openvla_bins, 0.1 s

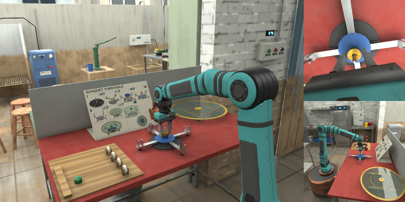R 72 172 1317, 3 95 30, -83 19 -53, 47. Camera 626, -3 -95 -30

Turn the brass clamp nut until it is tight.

128 128 128 127 89 115 110
